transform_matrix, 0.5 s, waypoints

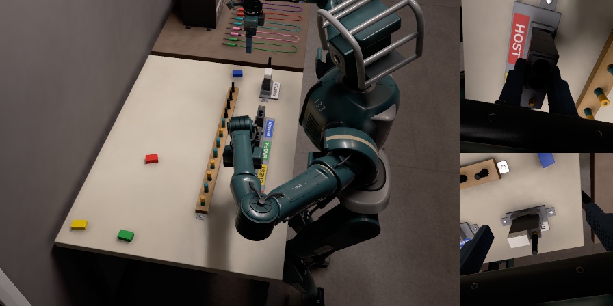R 379 -409 1055, -1 0 -100, 0 -100 0, 110. L 304 188 968, -11 5 -99, 99 0 -11, 26. Base. Camera 217 989 1995, 11 -65 -75, -98 -18 1
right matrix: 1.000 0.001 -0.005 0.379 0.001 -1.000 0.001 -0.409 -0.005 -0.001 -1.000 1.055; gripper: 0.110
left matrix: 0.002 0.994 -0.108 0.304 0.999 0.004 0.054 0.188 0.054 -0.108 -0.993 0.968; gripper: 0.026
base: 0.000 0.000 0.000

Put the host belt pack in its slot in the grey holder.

right matrix: 1.000 0.001 -0.005 0.379 0.001 -1.000 0.001 -0.409 -0.005 -0.001 -1.000 1.056
left matrix: -0.004 0.994 -0.111 0.302 0.998 0.011 0.057 0.188 0.057 -0.111 -0.992 0.964; gripper: 0.000
